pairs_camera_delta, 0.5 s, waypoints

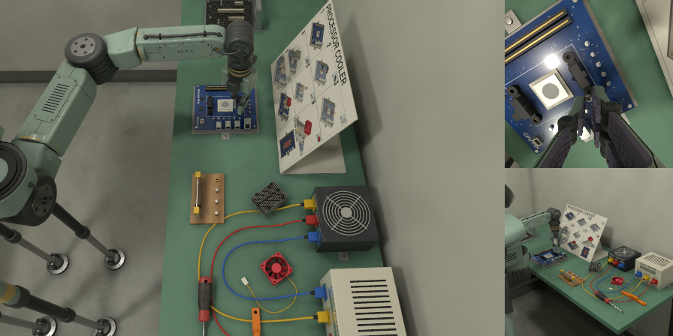R -39 -189 1111, -4 49 87, 89 42 -20, 8. Camera 1745, 3 -48 -87

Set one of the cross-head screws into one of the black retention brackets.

position x=+0 y=+5 z=+8 rotation rx=+0.0 ry=+0.0 rz=-0.1 grip=-1
